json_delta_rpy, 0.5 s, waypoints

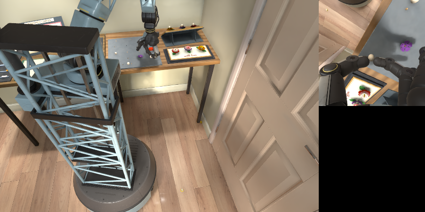R 539 -219 869, 1 -1 -100, 70 71 0, 8, tips 0 -18 158, 30 115 165, 0 13 161, -30 112 166. Camera -615 -398 1691, 65 7 -75, 11 -99 0

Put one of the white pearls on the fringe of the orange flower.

{"arm": {"position": {"x": 69.1, "y": -126.2, "z": 13.9}, "rotation": {"roll": 0.1, "pitch": 0.3, "yaw": 5.2}, "grip": 0.00, "thumb": {"thumb_x": 0.0, "thumb_y": 2.1, "thumb_z": -1.7}, "index": {"index_x": 0.0, "index_y": -3.7, "index_z": 2.9}, "middle": {"middle_x": 0.0, "middle_y": -4.0, "middle_z": -2.0}, "ring": {"ring_x": 0.0, "ring_y": -1.5, "ring_z": 0.9}}}
